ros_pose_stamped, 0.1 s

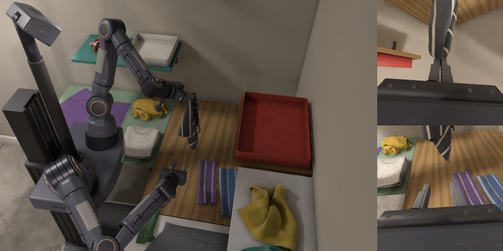R 448 41 920, 6 89 -45, 100 -6 0, 41. L 474 255 1165, 61 55 -57, -66 75 0, 3. Base. Camera 681 -927 2154, -13 70 -70, 99 16 -2
right_pose: {position: {x: 0.4484, y: 0.0412, z: 0.9196}, orientation: {x: -0.620, y: -0.586, z: -0.382, w: 0.357}}
right_gripper: {position: 0.0407}
left_pose: {position: {x: 0.4742, y: 0.2553, z: 1.1653}, orientation: {x: -0.315, y: 0.829, z: 0.165, w: 0.432}}
left_gripper: {position: 0.0026}
base: {forward: 0.0000, left: 0.0000, turn_left: 0.000}

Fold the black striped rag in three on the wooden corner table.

right_pose: {position: {x: 0.4485, y: 0.0415, z: 0.9196}, orientation: {x: -0.620, y: -0.586, z: -0.382, w: 0.357}}
left_pose: {position: {x: 0.4737, y: 0.2547, z: 1.1657}, orientation: {x: -0.328, y: 0.827, z: 0.165, w: 0.425}}
left_gripper: {position: 0.0042}
base: {forward: 0.0003, left: 0.0000, turn_left: 0.000}
